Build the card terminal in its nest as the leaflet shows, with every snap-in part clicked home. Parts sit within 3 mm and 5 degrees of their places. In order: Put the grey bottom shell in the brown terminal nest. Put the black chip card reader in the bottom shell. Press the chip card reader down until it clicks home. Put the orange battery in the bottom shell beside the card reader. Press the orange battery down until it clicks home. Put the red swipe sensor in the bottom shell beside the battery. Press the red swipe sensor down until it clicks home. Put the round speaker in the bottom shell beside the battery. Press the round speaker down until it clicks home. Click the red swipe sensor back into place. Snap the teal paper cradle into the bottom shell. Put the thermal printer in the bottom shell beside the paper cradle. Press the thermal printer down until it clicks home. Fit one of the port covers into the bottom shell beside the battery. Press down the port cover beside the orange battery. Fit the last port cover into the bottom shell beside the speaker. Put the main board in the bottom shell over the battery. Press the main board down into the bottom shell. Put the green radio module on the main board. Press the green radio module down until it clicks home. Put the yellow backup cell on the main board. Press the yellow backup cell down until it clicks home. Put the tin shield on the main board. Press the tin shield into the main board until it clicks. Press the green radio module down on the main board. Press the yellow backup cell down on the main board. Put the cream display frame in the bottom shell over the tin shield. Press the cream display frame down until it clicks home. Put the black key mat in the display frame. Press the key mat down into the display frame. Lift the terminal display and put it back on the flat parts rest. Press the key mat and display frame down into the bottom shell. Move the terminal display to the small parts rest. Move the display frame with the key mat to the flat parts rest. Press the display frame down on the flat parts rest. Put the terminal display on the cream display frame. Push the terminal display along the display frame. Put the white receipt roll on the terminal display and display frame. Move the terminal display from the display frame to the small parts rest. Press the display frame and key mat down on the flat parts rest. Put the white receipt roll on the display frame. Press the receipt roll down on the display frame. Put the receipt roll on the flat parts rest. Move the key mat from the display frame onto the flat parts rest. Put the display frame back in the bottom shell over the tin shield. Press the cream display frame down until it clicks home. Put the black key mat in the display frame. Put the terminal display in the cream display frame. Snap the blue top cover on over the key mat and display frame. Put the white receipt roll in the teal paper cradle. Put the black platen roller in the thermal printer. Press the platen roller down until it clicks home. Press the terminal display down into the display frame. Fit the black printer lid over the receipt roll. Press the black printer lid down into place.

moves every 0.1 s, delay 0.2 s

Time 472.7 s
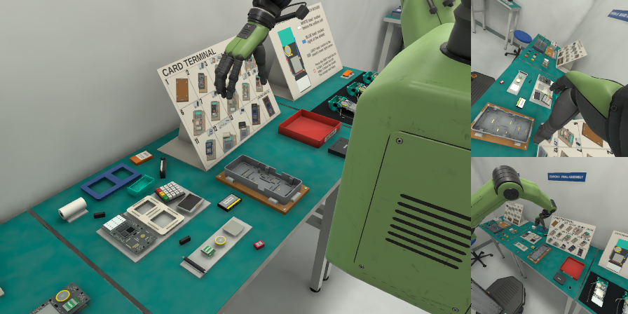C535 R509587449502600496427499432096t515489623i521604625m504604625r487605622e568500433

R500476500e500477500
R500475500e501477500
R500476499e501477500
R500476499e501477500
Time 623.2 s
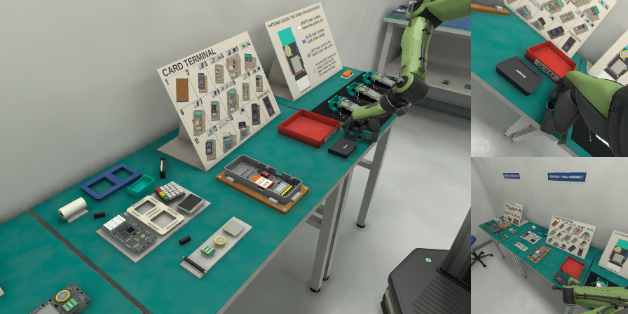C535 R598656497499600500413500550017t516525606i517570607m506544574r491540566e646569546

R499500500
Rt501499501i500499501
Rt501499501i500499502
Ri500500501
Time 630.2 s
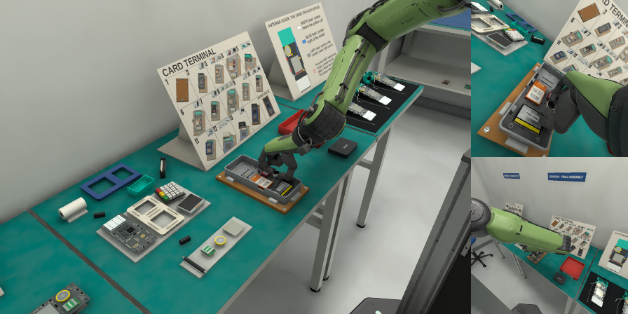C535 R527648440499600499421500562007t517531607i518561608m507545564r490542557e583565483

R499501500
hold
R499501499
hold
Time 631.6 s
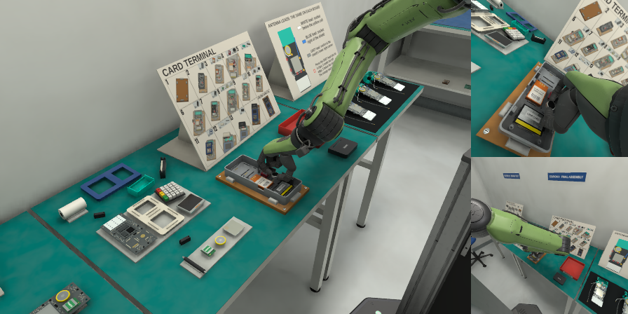C535 R526650440499600499421500562007t517531607i518561608m507545564r490542557e584567482

R500502500
hold
hold
hold
Rt500501500i501498499
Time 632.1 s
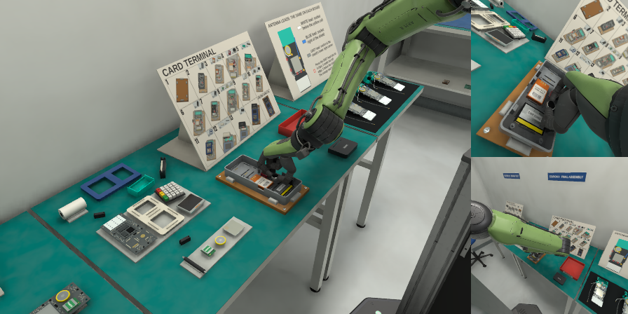C535 R526651439500600499421500562007t517531607i518561608m507545564r490542557e584568482

Rt500499500i500501500
Rt500498500i500502500
Rt500497501i499503500
Rt499496500i499504500
Rt500496500i499505500m500499503r500499503
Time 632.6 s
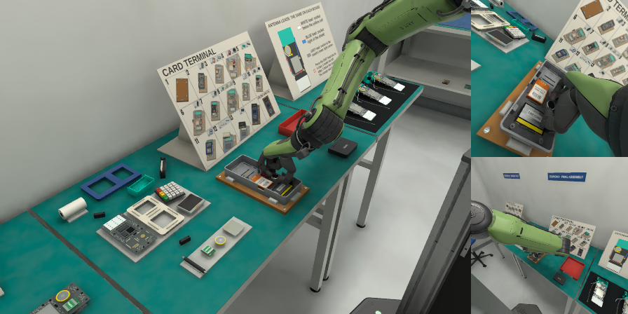C535 R526651439500600499421500562009t517530607i518563608m507545564r490542557e584568482

Rm500500506r500499505
Ri499503500m500499507r500499506
Rt500499499i500504500m500500506r500499505
Rt500500499
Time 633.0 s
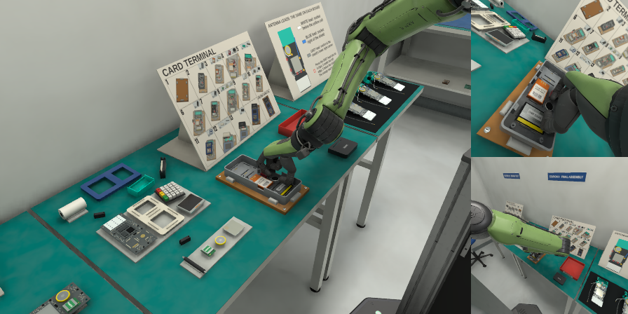C535 R526651439500600499421500562014t517526607i517566607m507544567r490541560e584568482

Rr500500502
Ri499503501m500500501
hold
Ri499503502
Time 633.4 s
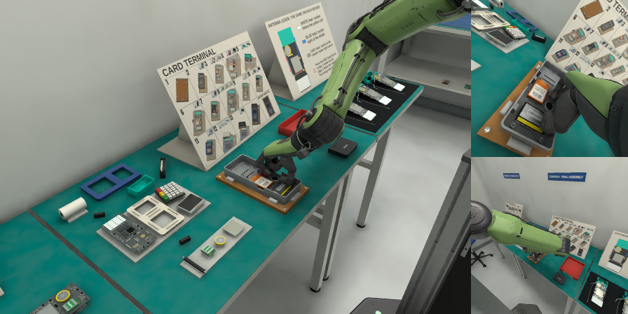C535 R526651439499600499421500562015t517525606i518568607m507544573r490540565e584568482

hold
hold
Ri499504502
R500496501e500496500
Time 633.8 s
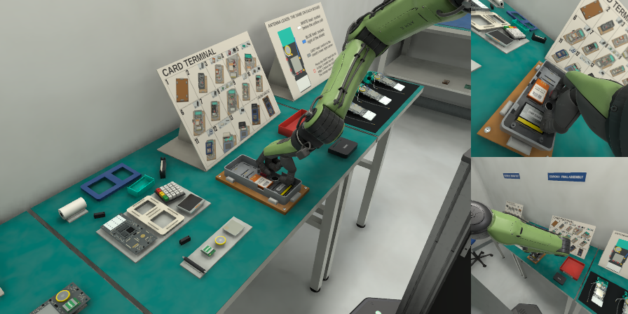C535 R526650439499600499421500562015t517525606i517568607m507544574r490540566e584568482

R500488501e500488500
R500481500e500481500
R500479500i500500499e501479500
R500483500i501498499e501482499
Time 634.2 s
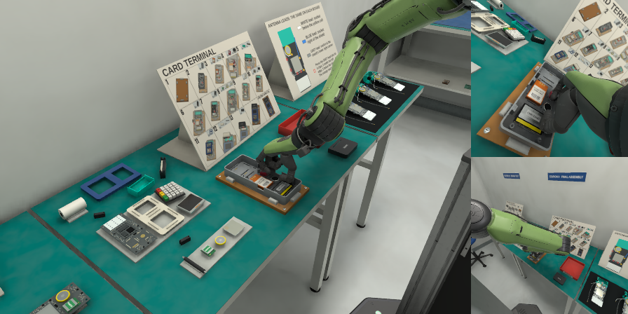C535 R526648440499600499421500562017t517525606i517571609m507544574r490540566e583566482

R500490500
Ri500498499
hold
Ri500499500
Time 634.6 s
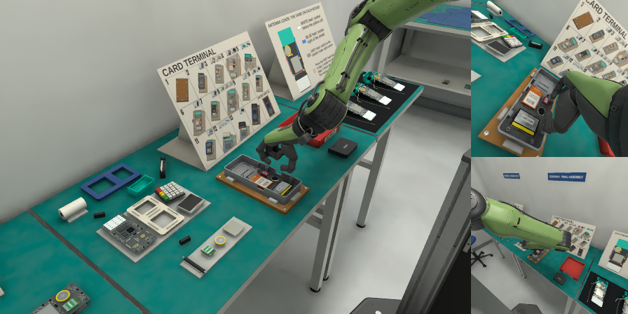C535 R526641440499600499421500562016t517525606i517570608m507544574r490540566e583559482

hold
hold
Rt500498503i499503504
Rt501491512i498512513
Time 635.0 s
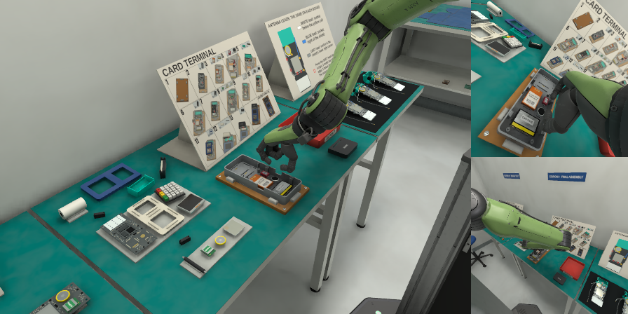C535 R526641440499600499421500562015t517525606i517568608m507544574r490540566e583559482

Rt501478517i498526516
Rt500470513i499528510
Rt499474505i500521502
Rt498486500i501510499
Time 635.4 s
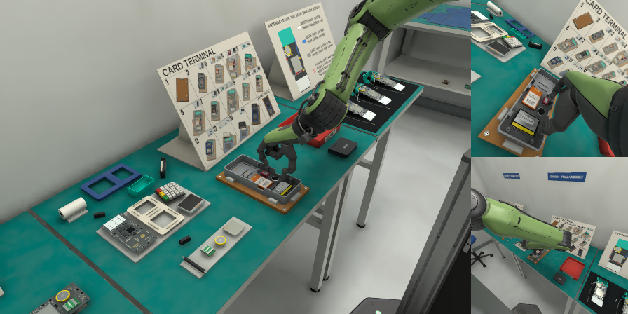C535 R526641440499600499421500562034t518515619i515584622m507544574r490540566e583559482

Rt498494499
hold
Rt499505501i500498501
Rt499508501i499495501
R500501499t499510501i499493502
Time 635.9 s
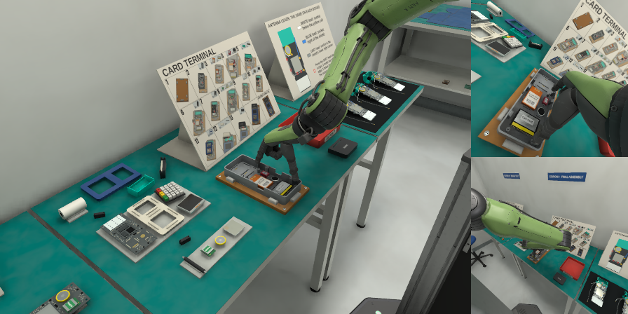C535 R526641440499600499421500562071t516489623i515605624m507544574r490540566e583559482

Rt500512500i500487501
Rt500511500i500487500
R499501500t500510500
Rt500512500i500491500
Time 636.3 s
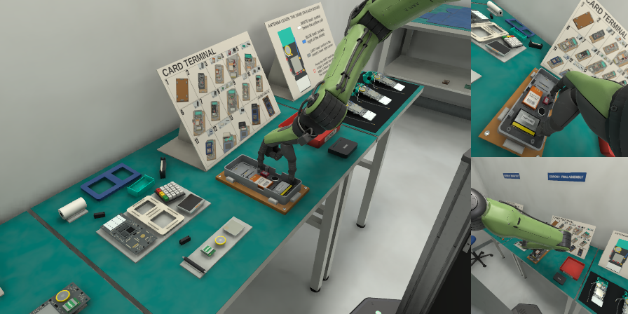C535 R526642439499600499421500562050t515503625i515592626m507544574r490540566e583559482

R500501499t500512500i500488500
R500501499t500503500i500496500
R500501500500500500500t500502500i500495500
R500501500t500502500i500494500
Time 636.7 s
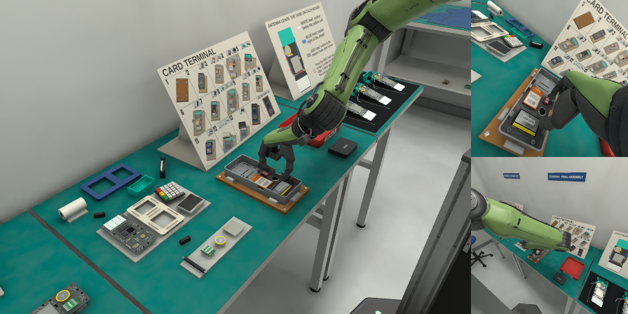C535 R526642439500600499421500562029t515517625i515579626m507544574r490540566e584559482

R500503500500500499500i500495500
R500506500t500504500i500494500
R500507500499500499500t500505500i500494500
R500507500499500499500t500505500i500494500
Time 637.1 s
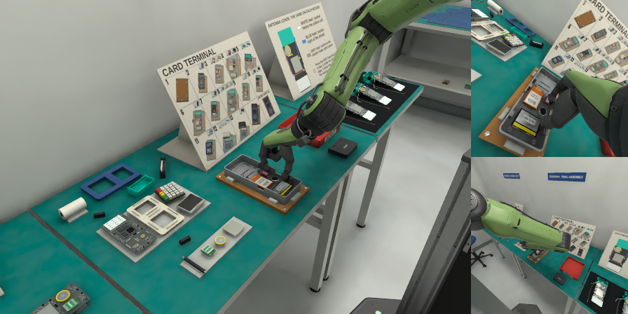C535 R526643439500600499421501562025t515518625i515574626m507544574r490540566e584560481

R500506500t500505500i500493500
R500505500t500505500i500493500
R500504500500500499500t500505500i501493500
R500503500t500506500i501493500
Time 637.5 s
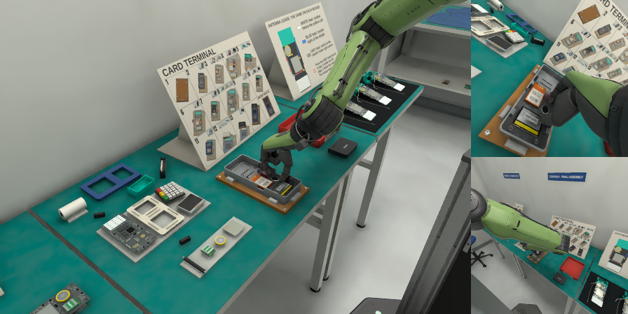C535 R526646439501600498421502562015t515524625i515566626m507544574r490540566e585562480

R499504501t501505500i501493500
Rt501504500i501493500
R496505504t501504500i501493499
R496506504t501505500i501493499
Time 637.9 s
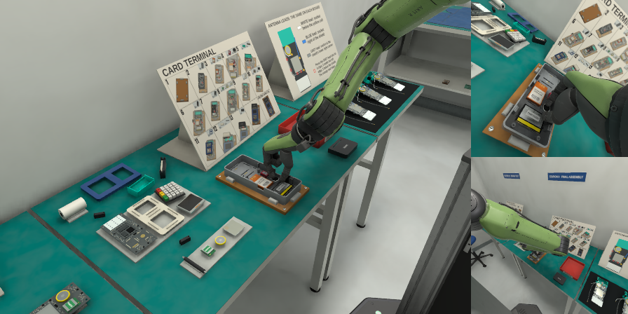C535 R527646438502600498421503562006t514530624i516558626m507544574r490540566e586564480

R497507504t501506500
R496508505500501499500t501507500
Rt502506500
Rt502507500i501492498
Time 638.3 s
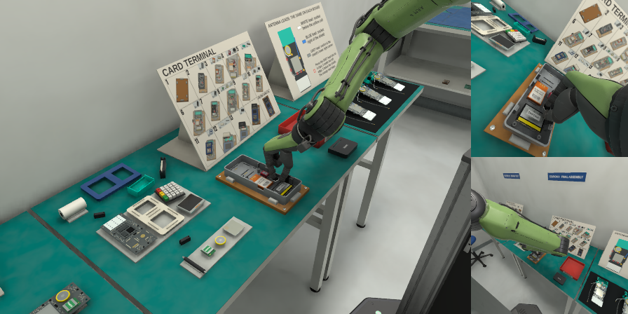C535 R527646438502600497421503561003t513533625i516558627m507544574r490540566e586564479

Rt502507499
Rt502508499
Rt503506498i502489497
Rt503510497i502485496m500500499r500500499
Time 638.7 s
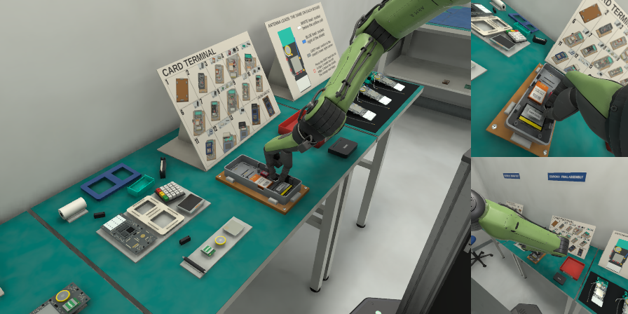C535 R527646437502600497421503562001t512535625i515559627m507544574r490540566e586564479

Rt503514496i503480494m500500497r500500497
Rt504517495i504480493
Rm500500497r500500497
R493505510t504515496i501493497m500500497r500500497
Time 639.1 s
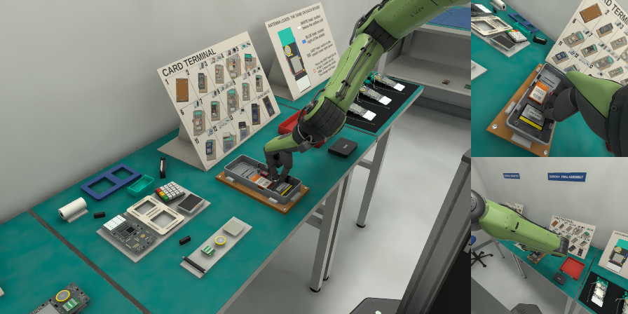C535 R528646437502600497421504562000t512537624i517546624m507544572r490540564e586564479

R492501510501500500500m500500497r500500497
R492498510501500501500i500492497m500500497r500500497
R493495508502500501500m500500497r500501497
R496494505t503513496i501493497m500500497r500501497
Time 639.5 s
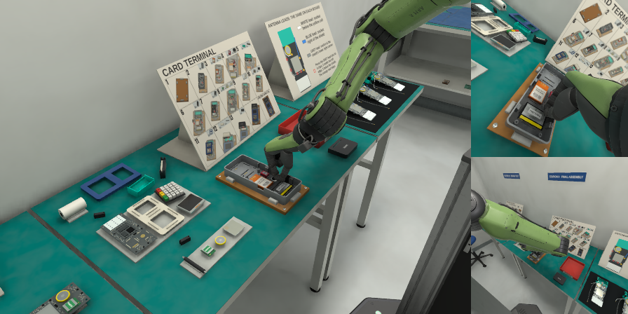C535 R527646437502600497421503561000t513538625i518547624m507544568r490540560e587564479

Rt503505499i500499500m500500499r500501500
Rm500500502r500500503
Ri500501500m500500505r500499505
Rt503505499m500500505r500499505
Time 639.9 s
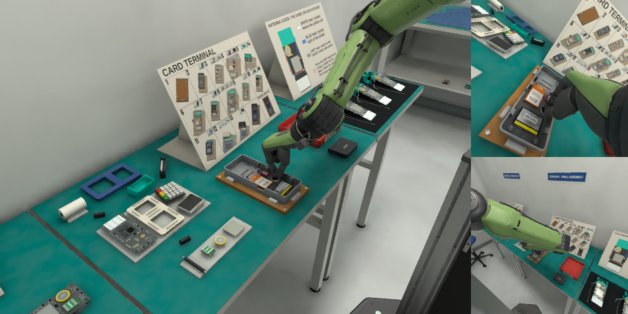C535 R526645439501600498421502562000t512538625i517548624m507544565r490542558e585562481

Ri500501500m500500504
Rm500500503r500500502
Rt503505499r500500502
Rm500500502
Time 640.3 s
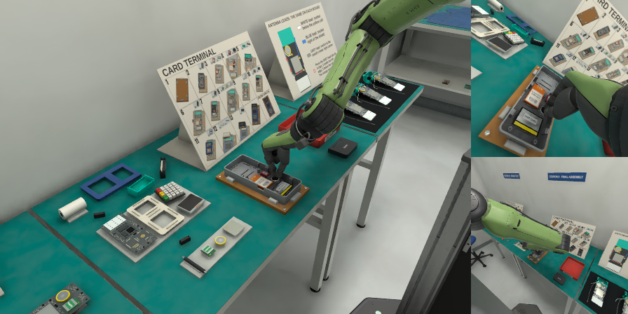C535 R526645439501600498421502562000t512538625i517548624m507544571r490540564e585562481

Rt503504499
Ri499503501r500500501
R500501500
R500502500t503505499i500501500
R500503500t503515495i502488495m500500497r500500497
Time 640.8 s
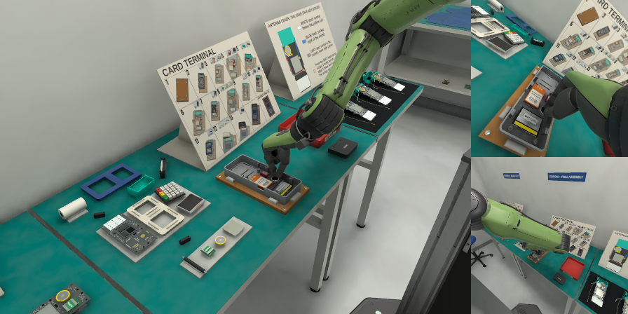C535 R526645439501600498421502562000t513538625i517549625m507544574r490540565e585562481

R500503500
R500503500m500500497r500500497
R500503500499500500500i502489496m500500497r500500497
R500503500m500500497r500500497
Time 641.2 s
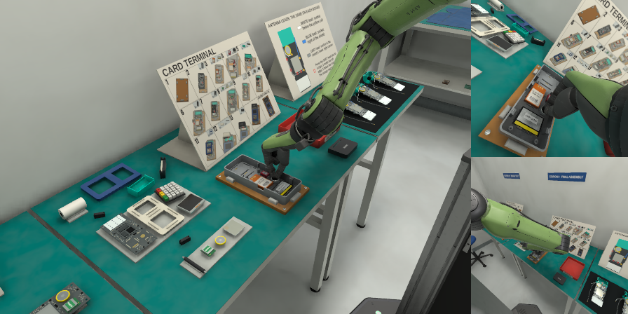C535 R526646439501600498421502562000t512541624i517550625m507544571r490540563e585562480

R500502500500500499500m500500497r500500497
R500503500m500500497r500501497
R500503501m500500497
R500504501m500500497r500501498
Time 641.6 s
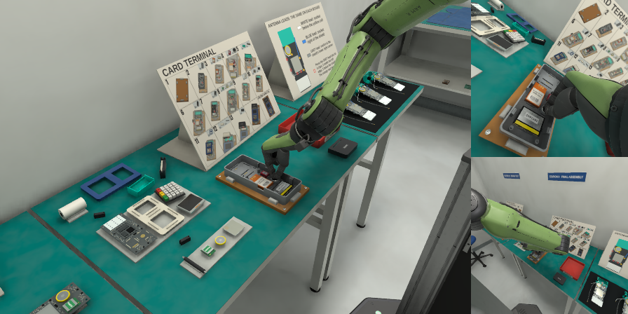C535 R526646439501600498421503562000t512541624i517550625m507544568r490540560e586563480

Rr500501498
R500505501m500501498
R500506501r499501499
hold
hold
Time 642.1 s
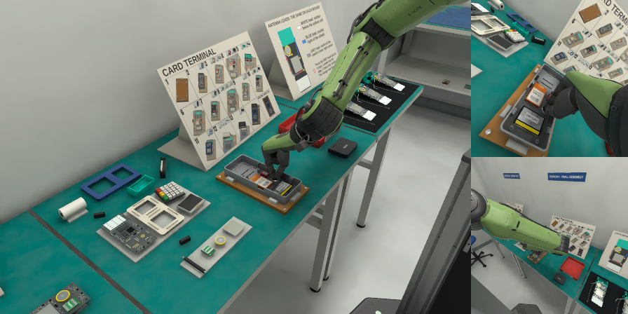C535 R526646439501600498421502562000t512542624i517550625m507544564r490542556e586563480

hold
hold
hold
R500503502
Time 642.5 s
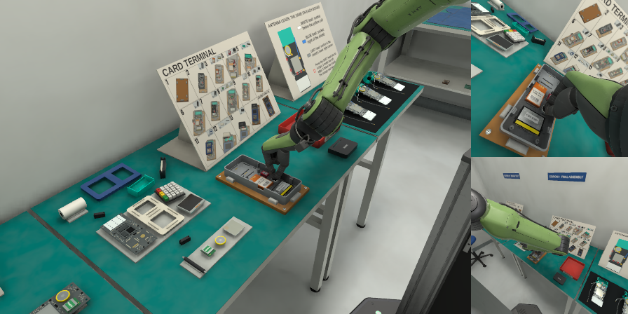C535 R526646439501600498421502562000t512542624i517550625m507545563r489543556e586563480

R500501502
R500498502500500500500
R499496502t504512496
R495494505501500502500
R490494508502500502500
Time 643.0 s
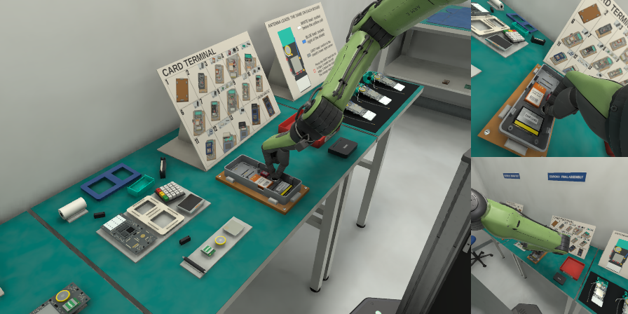C535 R526646440501600498421502562000t512541624i517550625m507545563r489543556e585562480

R487497511502500502500i502490496
R487500511501500502500
R492501507t504513496i502489496
R497502503i501489496
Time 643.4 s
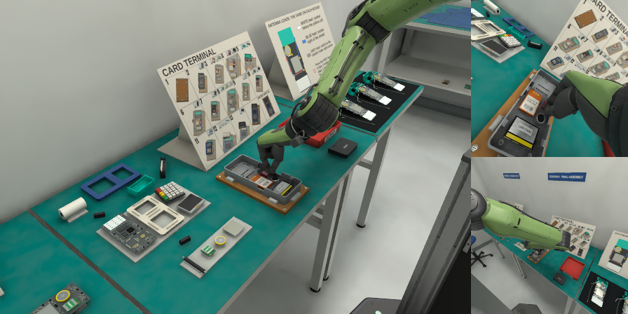C535 R522644443498600500421498562000t513541624i518550625m507545563r489543556e582560482

R499503500
R499503500t502503499i498498499m500500502r501500502
Rt502502500i498500500m500499505r501498505
R500501500t502502500m500499507r500498506
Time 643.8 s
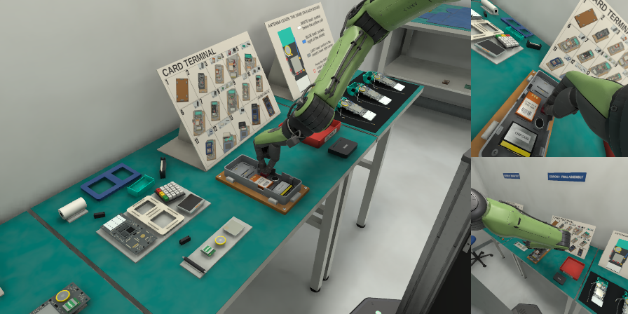C535 R520646444497600500421498562000t513541624i519549625m507545563r489543556e582559482

R500502499t503505499i500499500m500499507r500498506
R500502499t503511497i501491497m500500502r500500502
R500503500499500499500t503512496i501490496m500500498r500501498
R500504500r500500497
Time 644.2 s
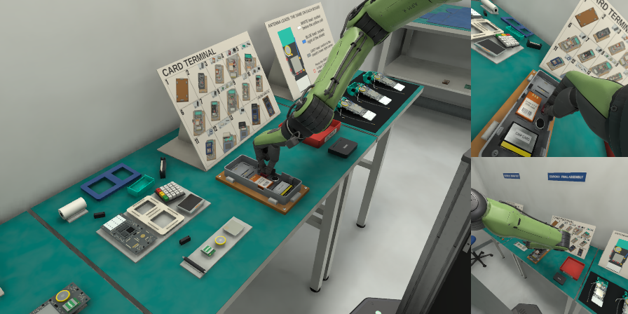C535 R520646444498600500421498562000t513540625i517551626m507543571r490540563e582560481

Rt503509497i502489496m500500497r500500497
R500505501i502489496r500501498
Rr500501499
hold
hold
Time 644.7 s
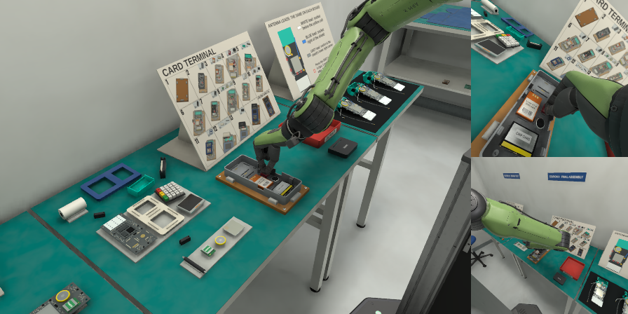C535 R520646444497600500421498562000t512541625i517551625m507544567r490542559e582560481

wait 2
R500503500e503501497
R500496500e503494497
R500487500e502486498
R500481500t503508498i501493498m500500501r500500501e501480500
R501481500t503510497i501492497e500481500
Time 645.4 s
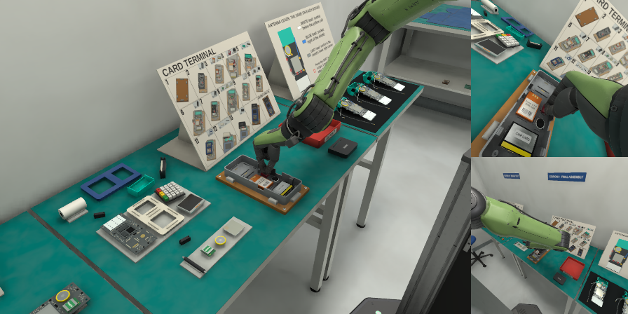C535 R520645444498600499421499562000t512541625i517550625m507544567r490542559e583559481

R501488500t503507498i501495498m499500500
Rt503502500i500501501m500500502r500499502
Rm500500504r500499504
Rm500500505r500499504
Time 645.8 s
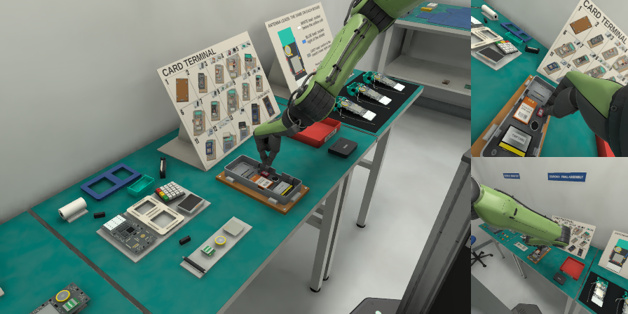C535 R520638444498600499421499562000t512540625i517549625m506544568r490542560e583552480

Rt502505499i500499500r500499503
Rt502507498i500496499r500500501
Rt502506498i500498499
Rt502494501i499511503m500500510
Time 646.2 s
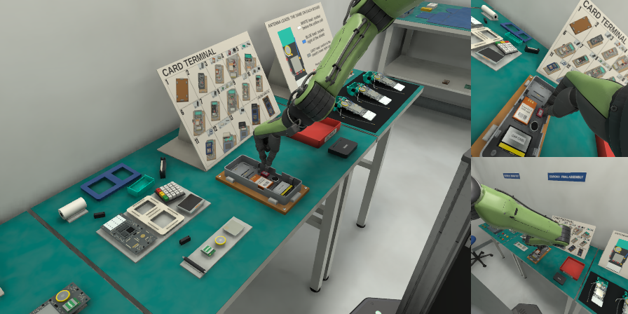C535 R520639444498600499421499562000t513540625i517551625m506544572r490540564e583552481

Rt501479503i500531504m499511533r500500501
Rt499462501i504548501m499540548
Rt501457497i506542497m500553539
Rt502469495i506524495m501544516r500500501
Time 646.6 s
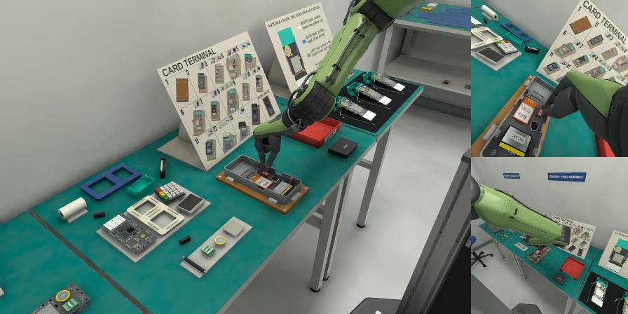C535 R520639444498600499421499562005t514533627i516562628m506544588r490541565e583552481

Rt502483496i504510497m501522502
Rm501513499
hold
Rt500502501i500499501m500500499
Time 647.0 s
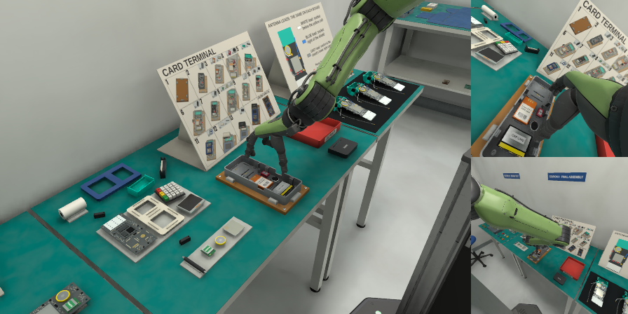C535 R520639444498600499421499562096t515490624i523604625m506599626r490540566e583552481

R494500500501500500500t500508501i500492501m500495500
R484500499501500501500t500509501i500491501m500494500
R470500498502500502500t500513501i500488500m500488500
R458499497503499503500i500490500m500488500
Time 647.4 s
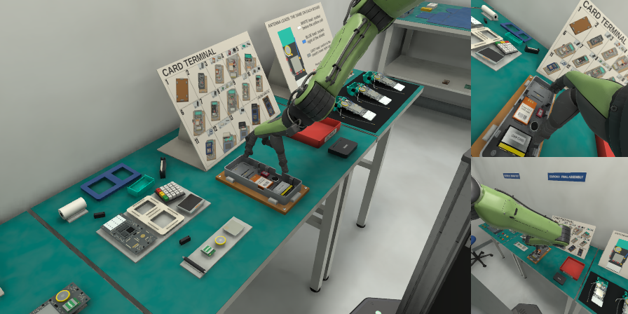C535 R519639444498600500421499561096t515490624i524602625m506602625r490540566e582553480

R452497496503499503500i500489500m500488500
R450495495503500503500t500504498i500488500m500488500
R451493495503500503500t500508499i500489500m500488500
R451491495t500510500i500488500m500488500
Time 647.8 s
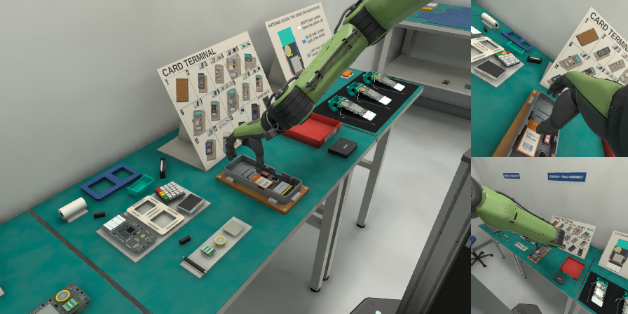C535 R504639443494600503421494561069t515504625i524587626m506588625r490540566e577559473

R451489495502500502500t500512500i500488500m500488500
R451487494t500511500i500487500m500488500
R458487494501500501500t500510500i500494500m500490500
R469488494501500500500t500510500i500495500m500495500
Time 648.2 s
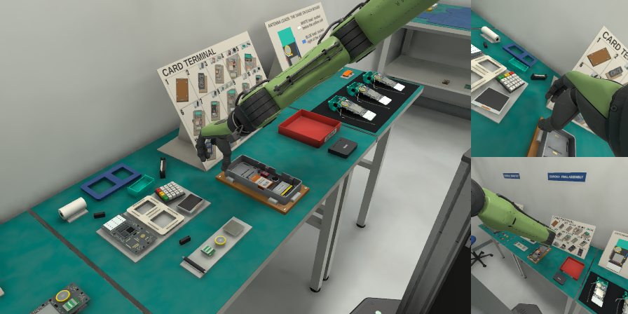C535 R484636440492599506421489561043t515514625i524572626m506573625r490540566e567564462

R476492497t500510500m500497500
R477496502500500500500t500503499i500495499m500497499r500500499
R470499504t500503500i500499500m500499500r500499500
R459498504499499499500t500502500i500499500m500499500
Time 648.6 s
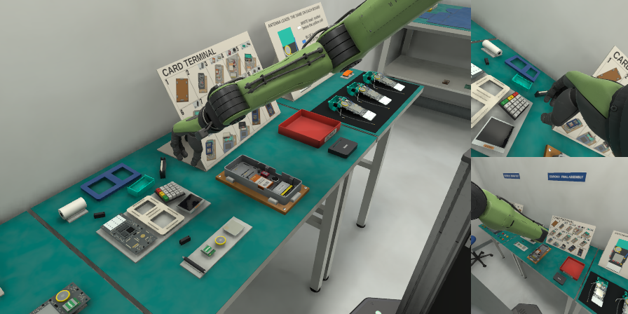C535 R469632437492599508421489560021t515527625i524563626m506563625r490540566e558566452

R456498501499498498500t500507498i499498499m500498499r500500499
R461497497498497497500t500501500i500500499m500499500r500501500
R468497495497497497500t500500501i500501500m500501500
R477496497497497498500m500502501r500500501
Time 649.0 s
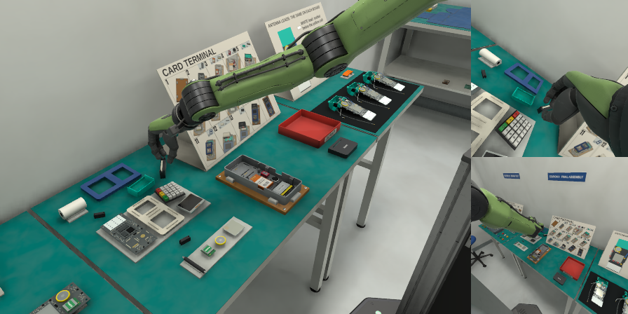C535 R454632438494600506420491560014t515531624i524561625m506561625r490540566e546563440

R489497499
hold
hold
R501499500
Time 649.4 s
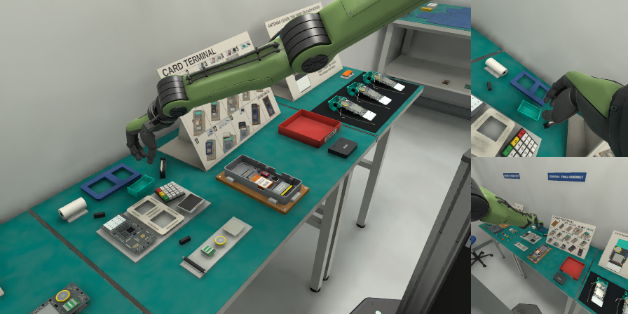C535 R444631436497600503418496557016t515531625i524562625m506562625r490540566e535556428

hold
hold
B504500497
B516500487
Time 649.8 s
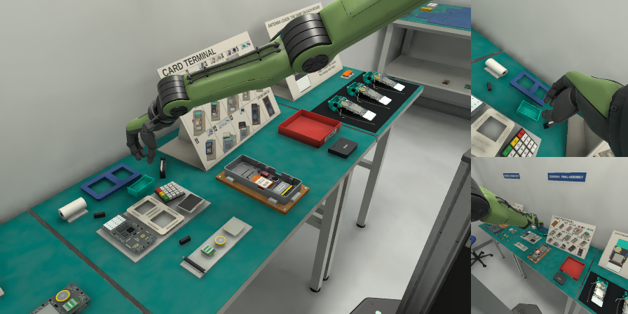C535 R444631436497600503418496557015t515531625i524562625m506562625r490540566e535556428

B532499473
R498502499 B546498461
R496503499 B552498456
B552498457
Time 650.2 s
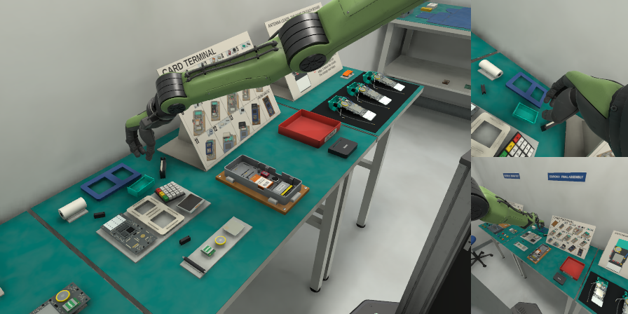C535 R442630440496600503420496560015t515531625i524562625m506562625r490540566e532556428

B544498463
B531499474
B514500489
R503497499
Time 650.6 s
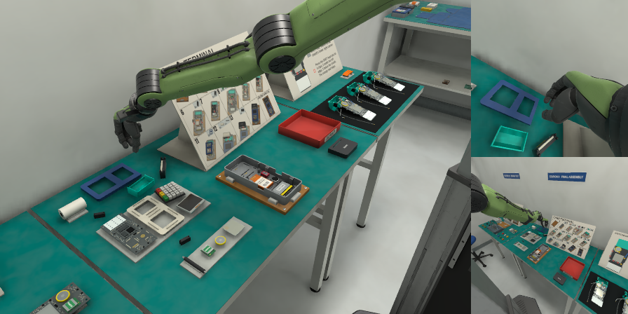C535 R431631451498600503428496569015t515531625i524562625m506562625r490540566e521556429

hold
hold
hold
hold
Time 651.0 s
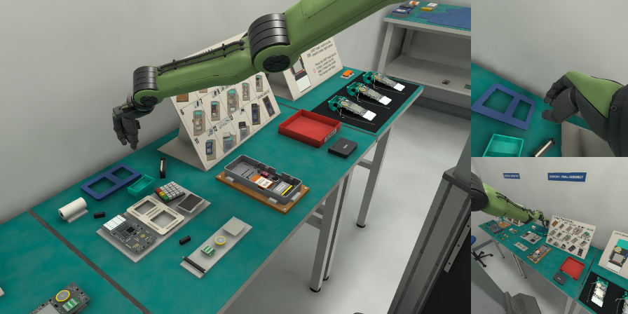C535 R431630453497600503429496570015t515531625i524562625m506562625r490540566e519556429

hold
hold
R501499500
hold
